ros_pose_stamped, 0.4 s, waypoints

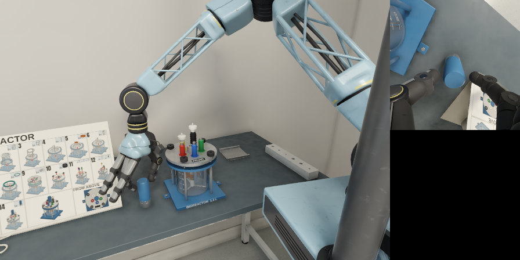R 416 539 97, -4 4 -100, -64 77 5, 49, tips 0 -37 176, 30 125 157, 0 35 178, -30 122 159. Base. Camera -278 473 535, 92 -15 -37, -18 -98 -4
pose: {position: {x: 0.4156, y: 0.5391, z: 0.0970}, orientation: {x: 0.341, y: -0.940, z: -0.025, w: 0.010}}
gripper: {position: 0.0492}
thumb: {thumb_x: 0.0000, thumb_y: -0.0374, thumb_z: 0.1756}
index: {index_x: 0.0303, index_y: 0.1247, index_z: 0.1570}
middle: {middle_x: 0.0000, middle_y: 0.0351, middle_z: 0.1778}
ring: {ring_x: -0.0303, ring_y: 0.1224, ring_z: 0.1591}
base: {forward: 0.0000, left: 0.0000, turn_left: 0.000}

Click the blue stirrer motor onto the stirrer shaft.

pose: {position: {x: 0.4163, y: 0.5395, z: 0.0914}, orientation: {x: 0.342, y: -0.939, z: -0.026, w: 0.009}}
gripper: {position: 0.0490}
thumb: {thumb_x: 0.0000, thumb_y: -0.0369, thumb_z: 0.1755}
index: {index_x: 0.0303, index_y: 0.1246, index_z: 0.1574}
middle: {middle_x: 0.0000, middle_y: 0.0346, middle_z: 0.1778}
ring: {ring_x: -0.0303, ring_y: 0.1251, ring_z: 0.1568}
